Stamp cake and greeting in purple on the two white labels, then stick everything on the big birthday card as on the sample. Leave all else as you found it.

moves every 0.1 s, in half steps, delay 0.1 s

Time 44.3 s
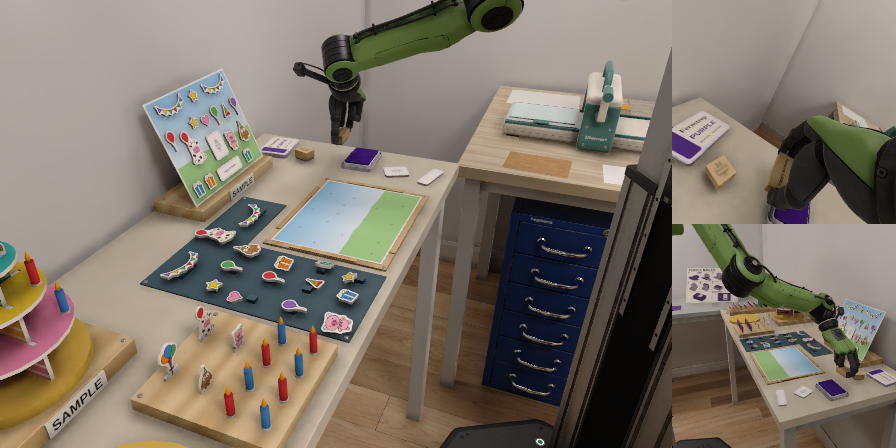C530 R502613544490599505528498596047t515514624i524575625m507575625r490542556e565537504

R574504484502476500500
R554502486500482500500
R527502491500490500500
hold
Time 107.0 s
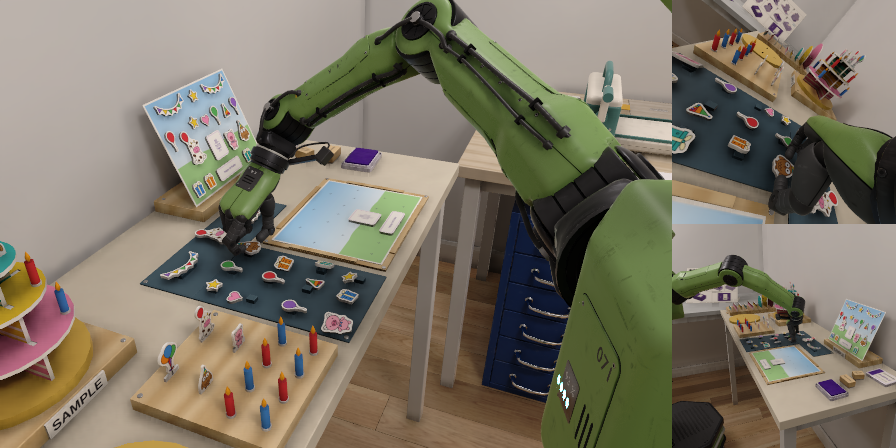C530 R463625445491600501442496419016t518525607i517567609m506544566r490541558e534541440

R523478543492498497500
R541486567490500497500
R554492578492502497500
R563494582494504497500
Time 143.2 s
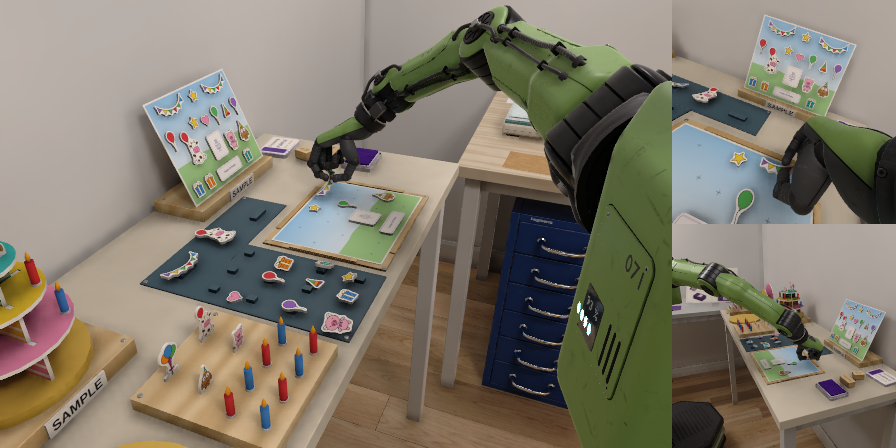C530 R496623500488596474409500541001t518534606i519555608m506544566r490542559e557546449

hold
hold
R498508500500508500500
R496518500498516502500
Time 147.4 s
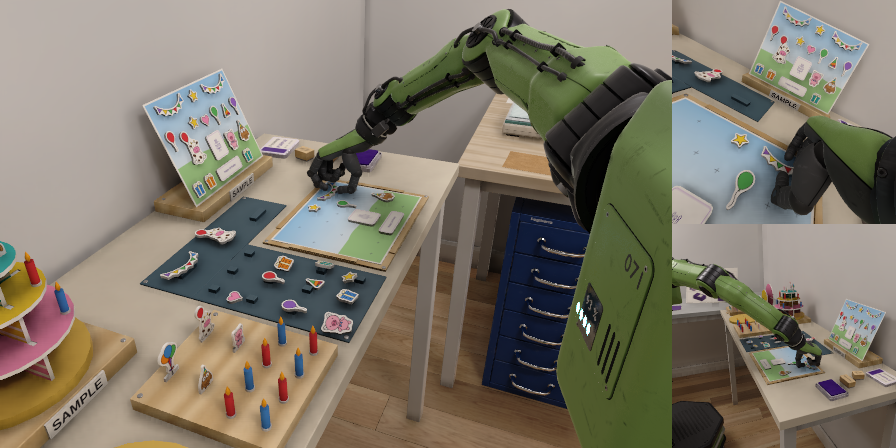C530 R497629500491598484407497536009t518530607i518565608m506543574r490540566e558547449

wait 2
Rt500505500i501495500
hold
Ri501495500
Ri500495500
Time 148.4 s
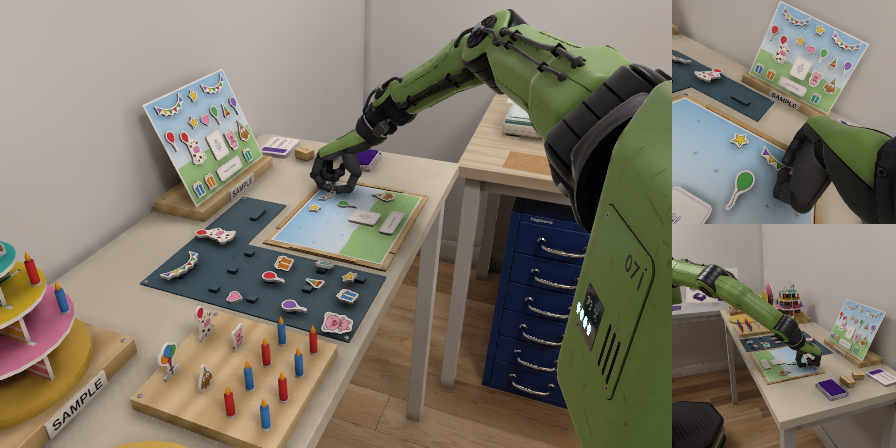C530 R497629500491598484407497536000t518534607i518556609m506543574r490540566e558547449

Rt501503498i501497498m500500497r500500497
Ri501497498m500500497
Rt500504499i501495498m500500497r500500497
Rm500500497r500500497
Rm500500497
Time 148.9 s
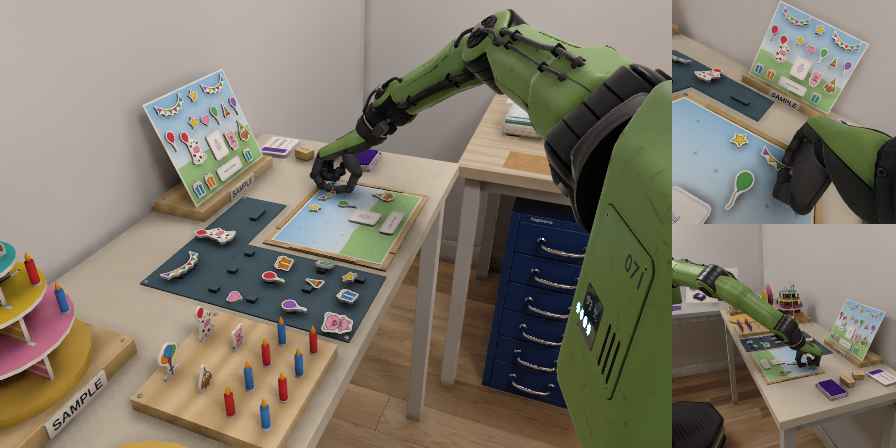C530 R497629500491598484407497536000t518534606i519556608m506543571r490540563e558547449

Rt500504498m500500497r500500497
hold
R500496500m500500497r500501498
R500488500e502488500
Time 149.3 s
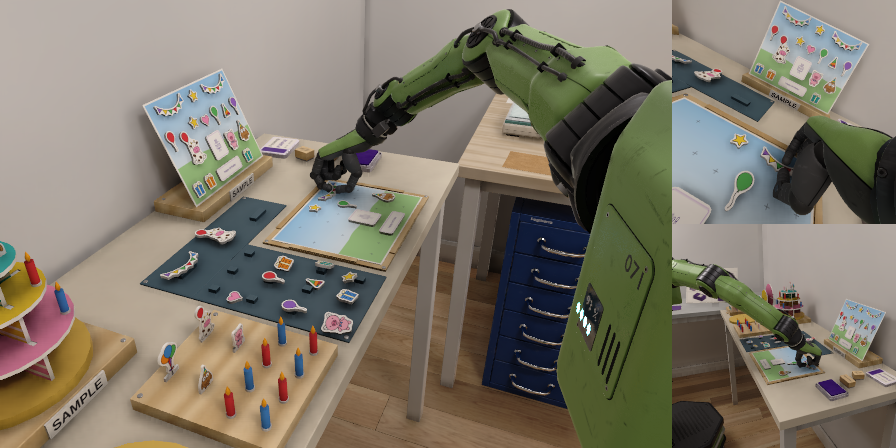C530 R497629500491598484407497536000t518534606i519556608m506543567r490540559e558547449

R500480500e502480500
R500480498m500501499r500501499e502480500
hold
hold
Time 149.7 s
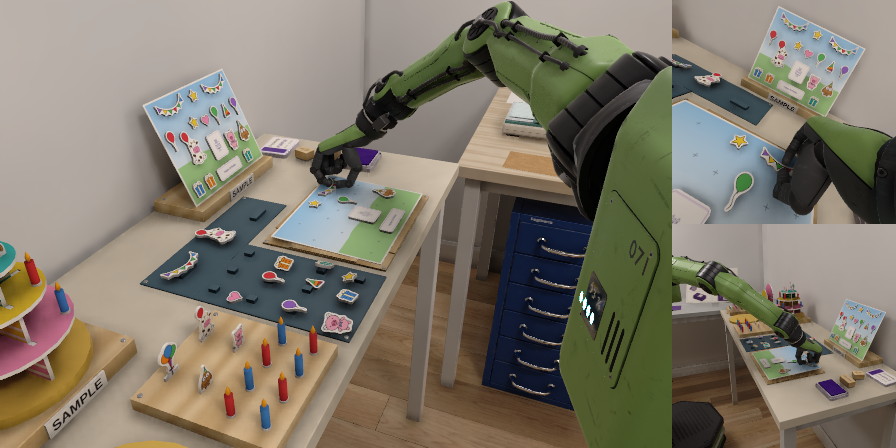C530 R497626500491598484407497536001t518534607i519556608m506544565r490542558e558544449

Rt500504498i500496498
Rt500502498i500497498m500500501r500500501
Rm500500502r500500502
R498496500m500500503r500499502
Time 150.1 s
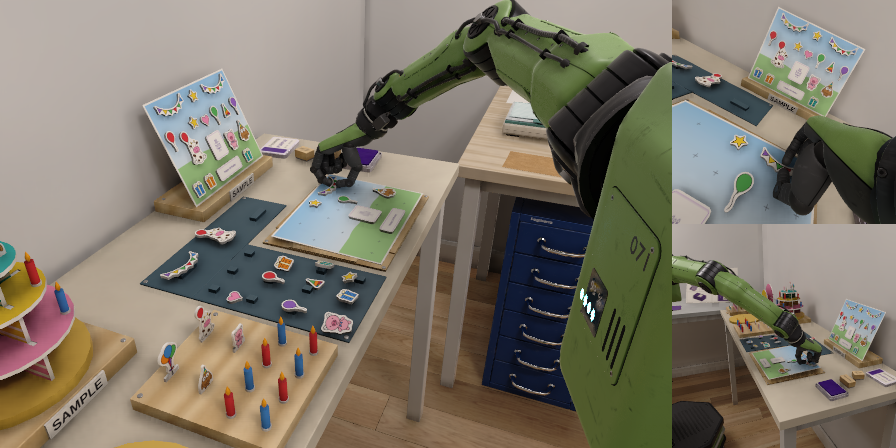C530 R497626500491598484407497536001t518534607i519556608m506544565r490542558e558544449

R498490500498498500500t500502499
R500482500496498500500
R498478502494500499500
R498484500494502499500
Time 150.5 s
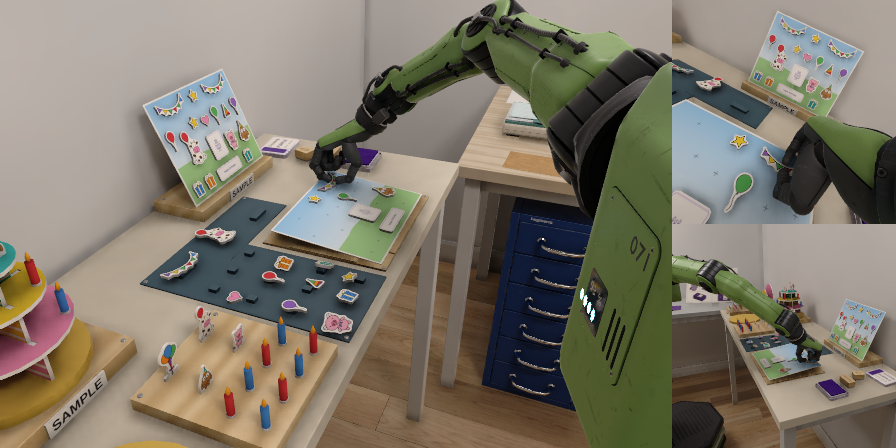C530 R496623500491598482406498535001t518534607i519556608m507544567r490541559e557543449

R498496496492506499500
R501504494492508499500
hold
hold
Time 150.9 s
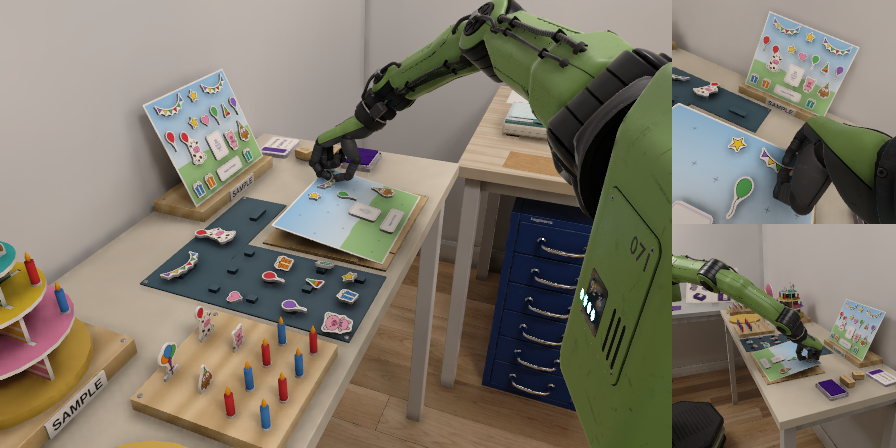C530 R496622500491597478408500539001t517534607i519556608m507544567r490541559e557543449

hold
R498510500500510496500
R496522500501516492500
R496524500503514492500
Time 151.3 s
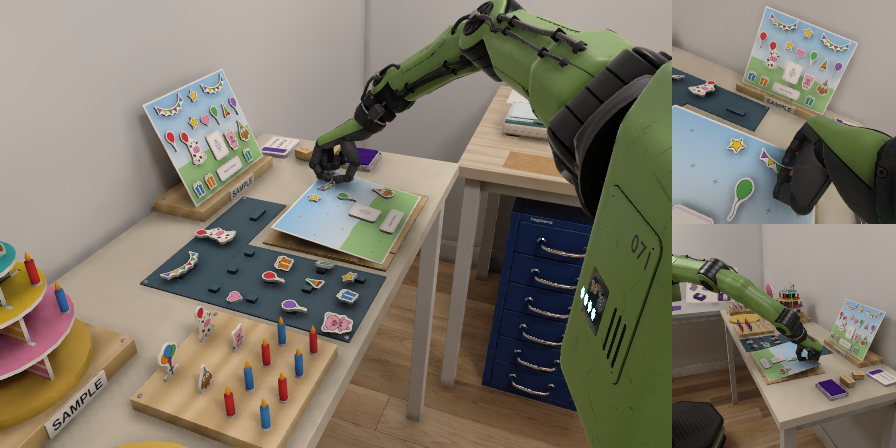C530 R496624500492597478410502543001t517534607i519556608m507544567r490541559e556542449

R498520500
R500514502504504498500
R500510502
R500506498504502500500
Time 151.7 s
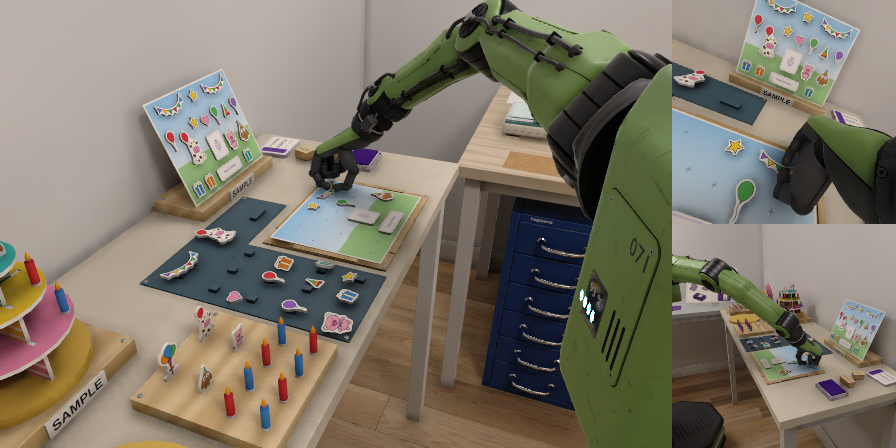C530 R496628500493598480412504548001t517534606i519556608m507544567r490541559e555543449

hold
hold
R500506500
Rt501503499
R500508500500500500500
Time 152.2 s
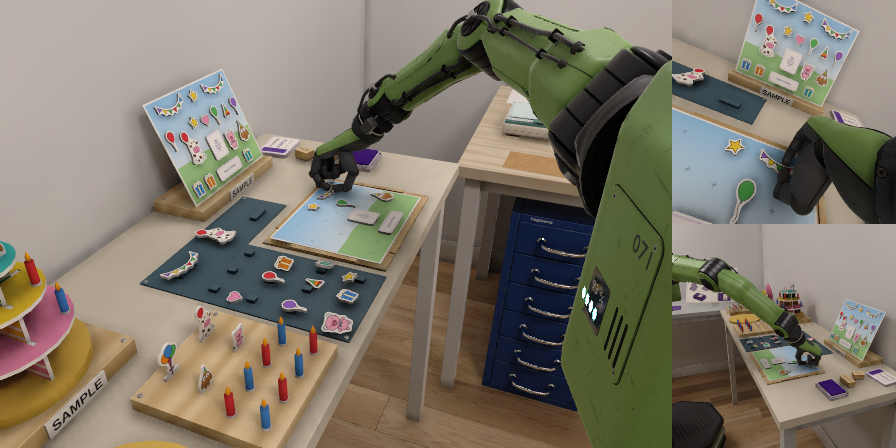C530 R496628500493598482413503549001t517534606i519556608m507544567r490541559e555542449

R500508500500500500500t501504498i501496498m500500499r500501499
Rm500500498
Rt501504499r500501498
hold
R500506500t500503499i500497499
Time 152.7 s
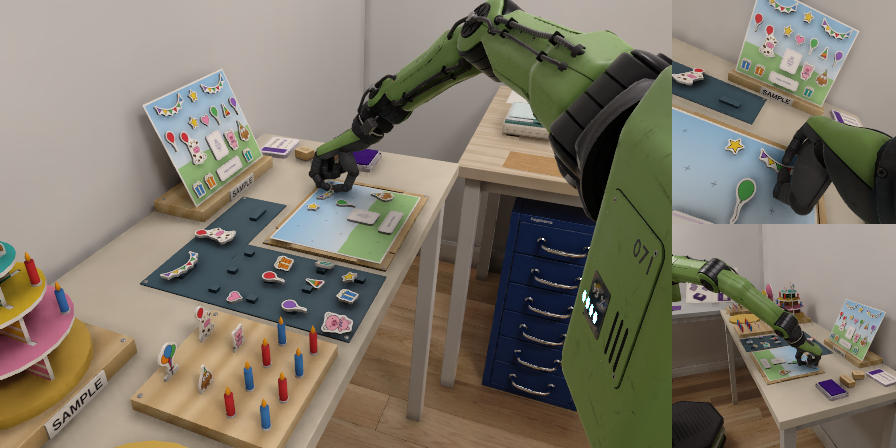C530 R496628500493598482413502549001t518534606i519556608m507544565r490542558e555543449

R500504500t500501500i500499500r500500501
R500502502t500499500i500501500
R500498502498500500500t500497500i500502500
R500494500496498500500t500496501i500504500
R502490498496496502500t500498500i499505500m500500502r500499502
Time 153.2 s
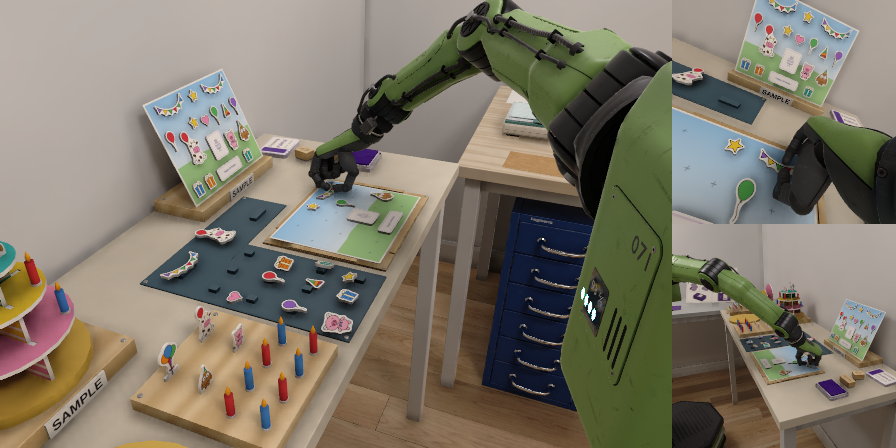C530 R496628500493598482413503549003t518533606i519557608m507544565r490542558e555542449

R507490495494494501500t500501500m500499505r500498504
R515494492492494503500t500501500m500500506r500499505
R521500490489492505500m500500506r500499505
R517504494m500500502
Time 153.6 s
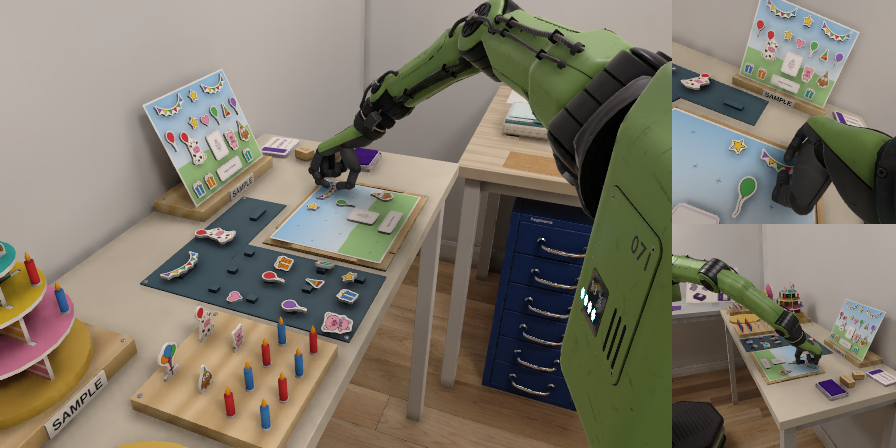C530 R497627499493597477411504545006t517532606i518562608m507544570r490541562e556543449

R506506497500500500500m500500502
R498504498m500500502r500500501
R498504496
R500504500
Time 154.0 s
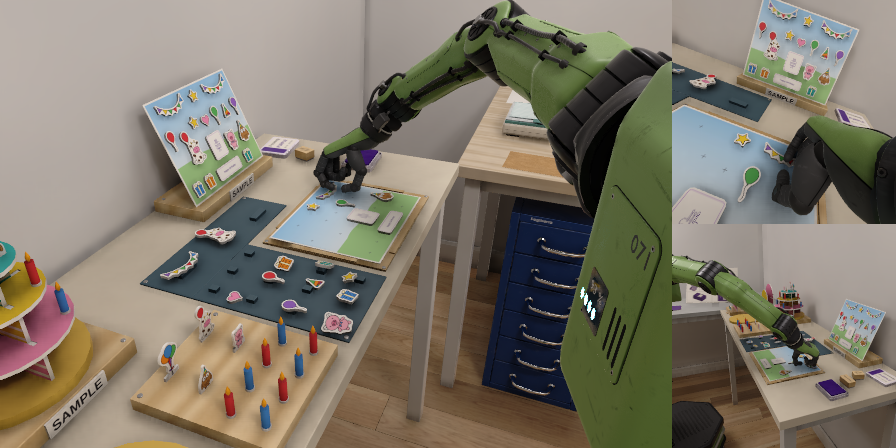C530 R499628498492597475410504544006t517532606i518562608m507544573r490540566e558544449

R500504500500500500500
R500504500
R502506500502502500500
hold
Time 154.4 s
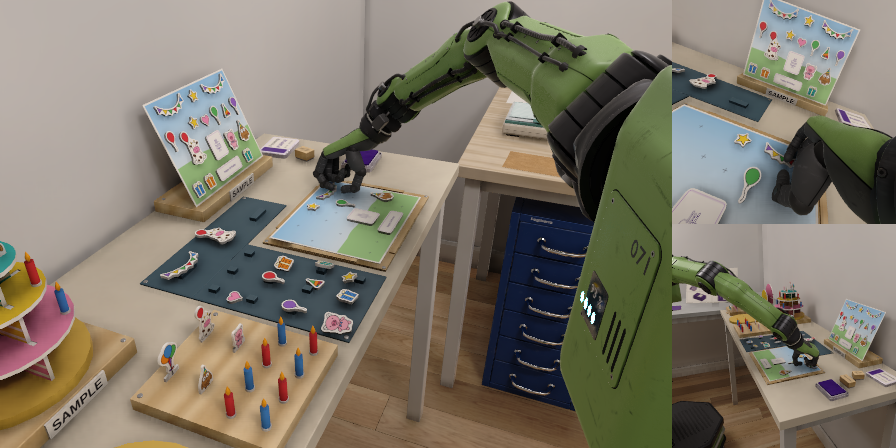C530 R499628498492597475410503544006t517532606i518561607m507544574r490540566e558545449

R502506498i499501502
Ri499501502
hold
Ri499502502
Ri499502503
hold
R500496500496498500500i499503503
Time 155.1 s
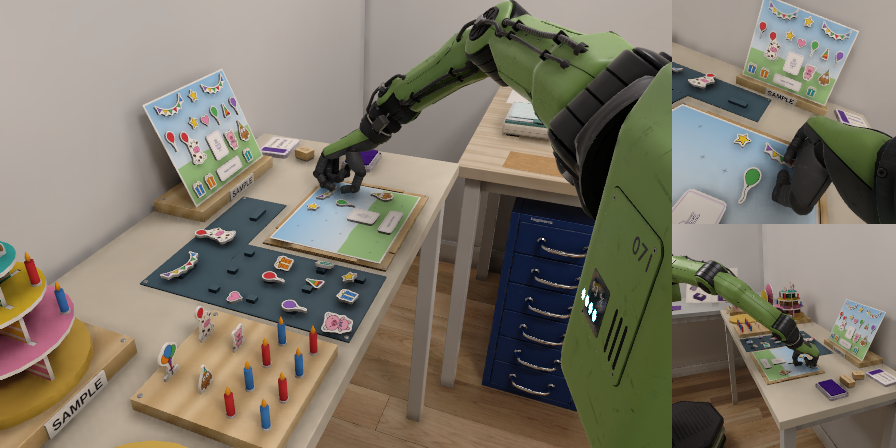C530 R499628498491597477411502545006t517532606i518561607m507544574r490540566e558544449

R498484500494496499500
R494472499492496499500
R485466494492496499500i500500499
R454470481i500499498
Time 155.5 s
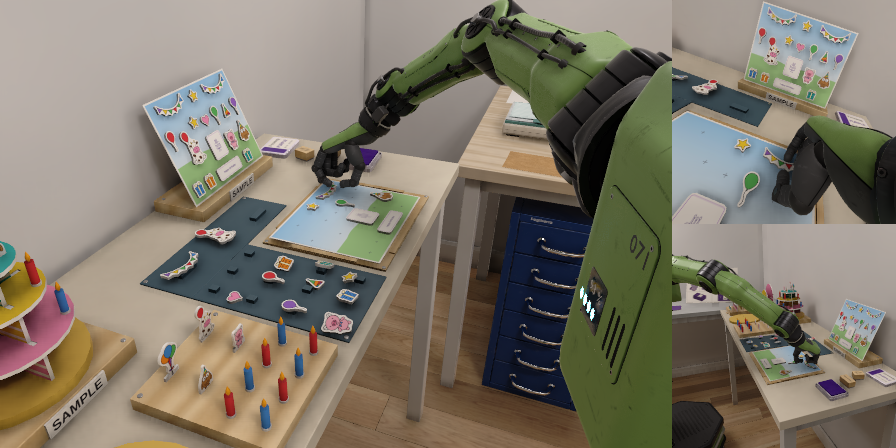C530 R498624498492596472410505542007t517532606i517564610m507544574r490540566e557543449

R423480465500500498500
R403488453504502496500i500499499
R400492444506504497500
R402494437506506499500
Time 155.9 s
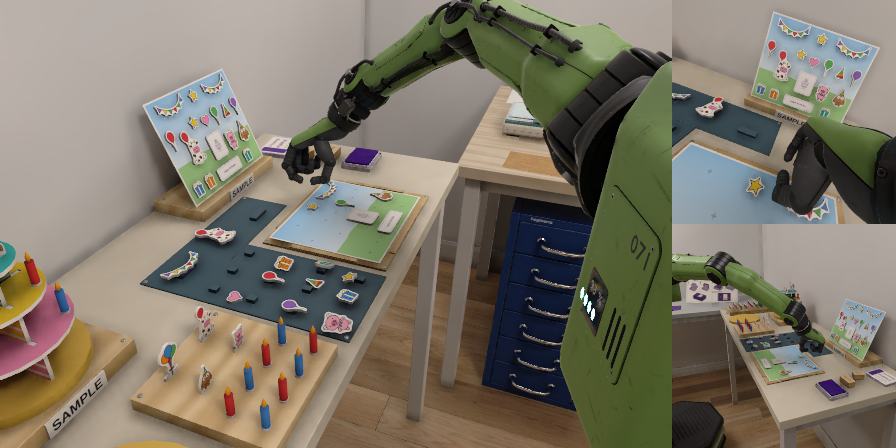C530 R482620491494596473410506543007t517532606i518563608m507544574r490540566e549538448

R407496429506506501500
R412496424506504501500
R419498418506504501500
R425500413506504503500
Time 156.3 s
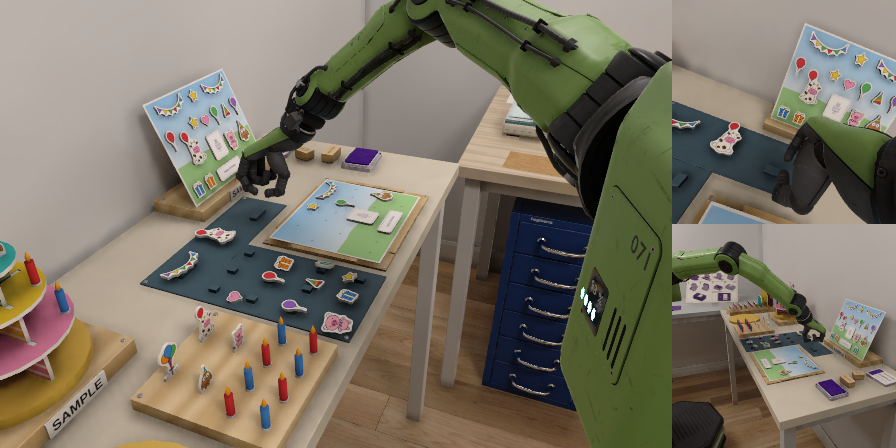C530 R462620476493597478411504546007t517532606i518562608m507544574r490540566e537530444

R432502406506504503500
R438502403506502503500
R445502397506502505500
R455502396503502506500
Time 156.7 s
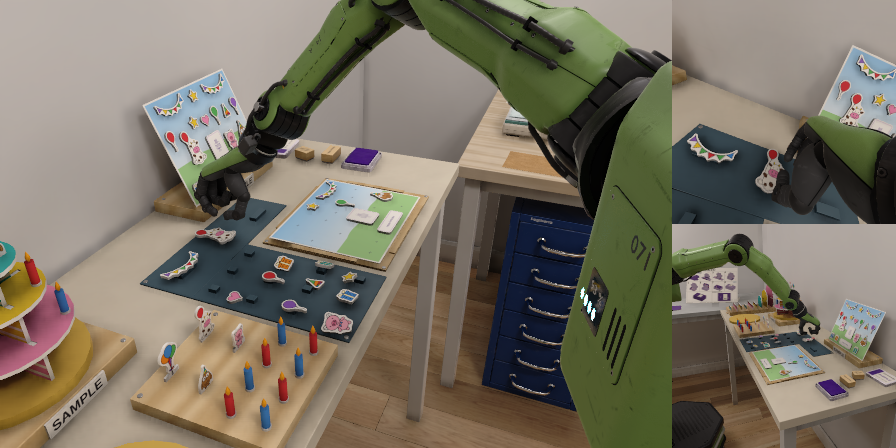C530 R448620456491598482412501548007t517532606i518562608m507544574r490540566e524523437

R465504397503502506500
R476502413
R483502434502500504500
R492500465
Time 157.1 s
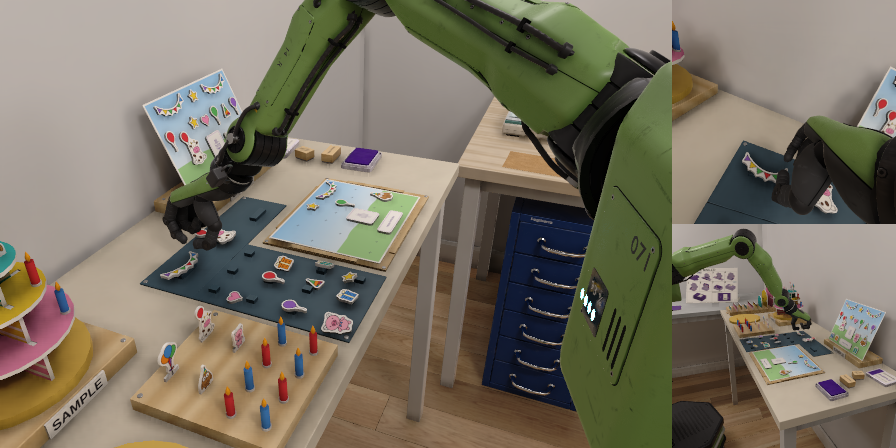C530 R440621437488598485413497550007t517532606i518562608m507544574r490540566e513518428

R499498488
hold
hold
hold
